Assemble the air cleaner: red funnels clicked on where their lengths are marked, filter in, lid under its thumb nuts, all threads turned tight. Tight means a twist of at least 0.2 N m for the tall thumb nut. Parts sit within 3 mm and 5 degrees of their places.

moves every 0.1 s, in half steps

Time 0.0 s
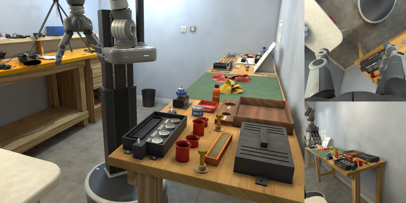C518 R425536507500600500590500544152t500408676i530590678m500590678r470590678e444418590

hold
B500500497
B500500490
B500500480
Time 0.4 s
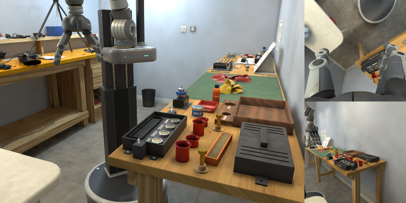C518 R422536507500600500591500542152t500408676i530590678m500590678r470590678e444418590

B500500470
R497500500 B500500460
B500500452
R499500501 B500500445
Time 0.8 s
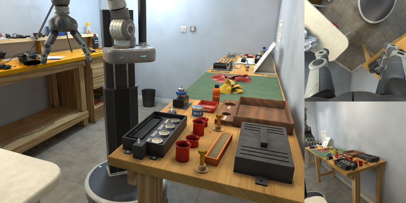C518 R406536512500600500595500530152t500408676i530590678m500590678r470590678e439418592

R499500501 B500500438
B500500432
B500500428
B500500424
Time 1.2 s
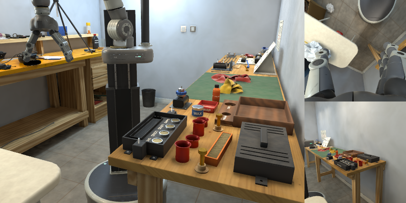C518 R381536525500600500600500509152t500408676i530590678m500590678r470590678e430418595

B500500422
B500500422
B500500423
B500500424
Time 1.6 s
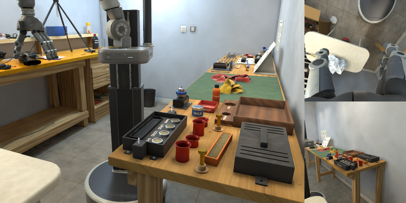C518 R357536545500600500599500485152t500408676i530590678m500590678r470590678e422418601

B500500427
B500500431
B500500437
B500500443
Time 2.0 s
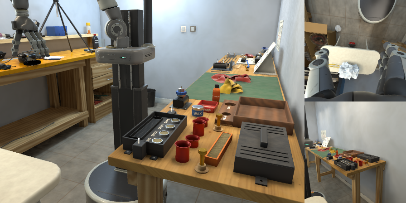C518 R340536567500600500594500465152t500408676i530590678m500590678r470590678e415418608

B500500451
B500500459
B500500468
R501500499 B500500477
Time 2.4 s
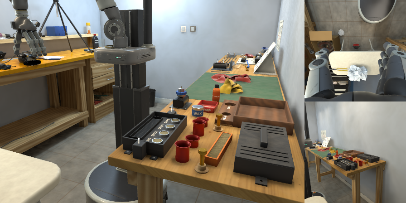C518 R333536580500600500589500454152t500408676i530590678m500590678r470590678e412418613

B500500487
R501500496 B502500498
B509500511
B520500525
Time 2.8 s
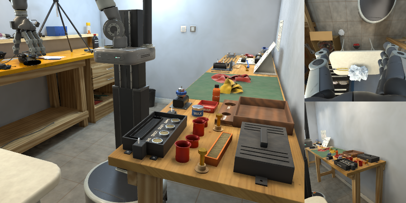C518 R333536577500600500589500455152t500408676i530590678m500590678r470590678e412418612

B532501539
B543502551
R500500494 B551503560
R501500496 B556503566
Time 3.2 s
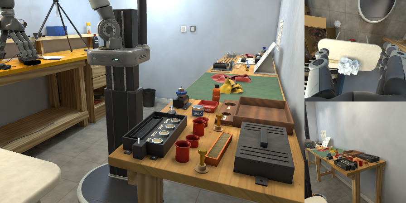C518 R336536539500600500595500470152t500408676i530590678m500590678r470590678e408418590

B560504569
B561504571
B559504569
B555504564
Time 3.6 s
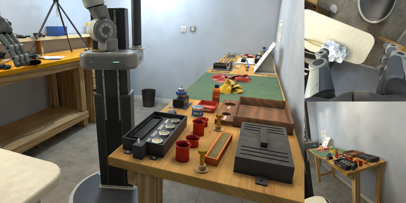C518 R349536491500600500600500492152t500408676i530590678m500590678r470590678e408418557

B549503556
B541502546
B530502535
B519501523
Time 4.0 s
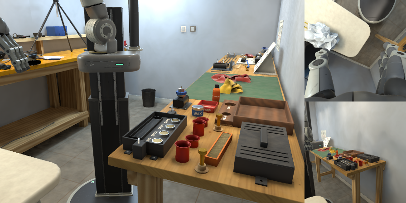C518 R362536463500600501600500505152t500408676i530590678m500590678r470590678e413418534

R498498507
hold
hold
hold
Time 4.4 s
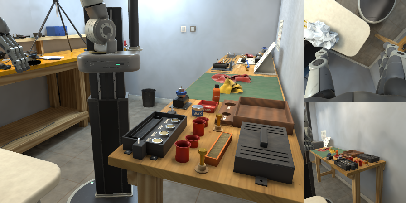C518 R362536464500600500600500505152t500408676i530590678m500590678r470590678e413418532

hold
hold
hold
R516504502t500504500i500496500m500496500r500496500
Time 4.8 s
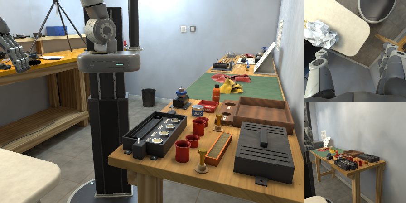C518 R363536463500600500600500505152t500408676i530590678m500590678r470590678e413418532

R535510502500498500500t500512500i500488500m500488500r500488500
R562516504500496500500
R588522507500494500500t500510499i500490499m500490499r500490499
R606526509500492500500t500508499i500490499m500490499r500490499
